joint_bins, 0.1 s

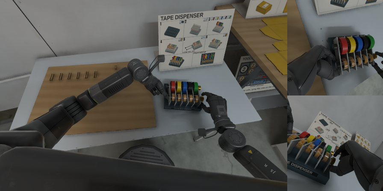R joints -17 49 -23 120 -59 -28 103, 408 -243 67, 67 18 -72, 73 4 68, 18, tips 15 24 124, 15 70 126, 7 44 73, -10 41 66, -21 39 59. L joints 40 18 -54 93 57 -74 83, 409 -66 62, -47 -69 -55, -74 -4 68, 14, tips 15 -26 124, 15 -68 126, 7 -43 74, -10 -40 64, -22 -39 59. Torso joints 297. Base. Head 7 58. Camera 76 7 621, 50 7 -86, 12 -99 -1

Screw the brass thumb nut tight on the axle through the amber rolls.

127 127 129 127 124 128 130 48 128 128 128 128 128 128 128 128 128 128 128 128 128 128 128 128 128 128 127 130 128 127 38 128 128 128 128 128 128 128 128 128 128 128 128 128 128 128 128 128 128 128 128 128
